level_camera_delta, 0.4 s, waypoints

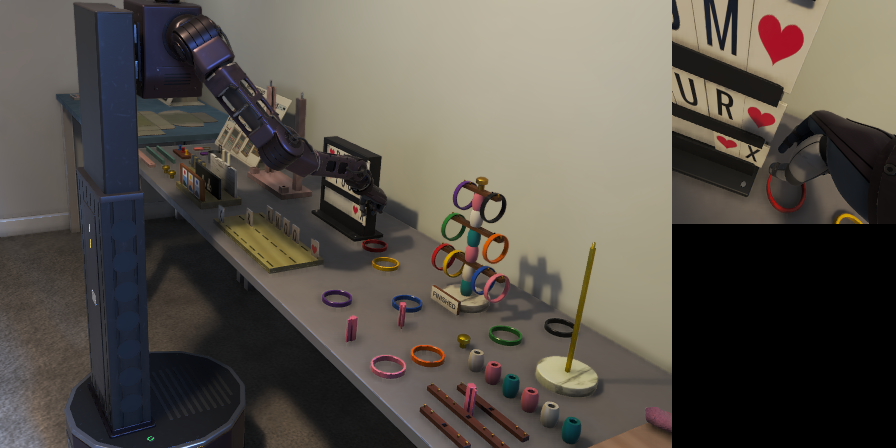R 137 656 1883, -13 93 33, 92 -1 39, 7, tips 12 25 105, 13 54 105, 6 37 58, -8 34 52, -18 33 48. Base. Camera 738, 2 35 94, 100 -6 0

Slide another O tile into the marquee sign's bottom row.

R439485463502500500499t500499500i500498501m500500502r500500503l500500500 B500500500
